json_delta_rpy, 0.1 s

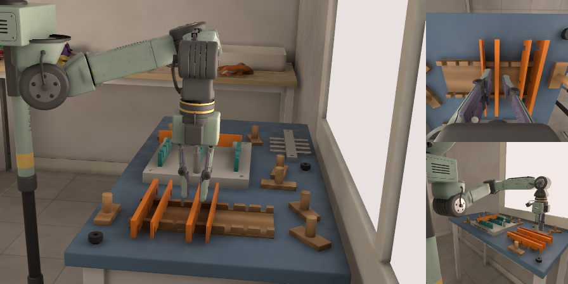R 615 -243 82, 0 0 -100, -100 -1 0, 22. Base. Camera 728 -1208 468, -8 95 -29, 99 9 4

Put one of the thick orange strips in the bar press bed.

{"arm": {"position": {"x": 0.0, "y": 0.8, "z": -7.6}}}
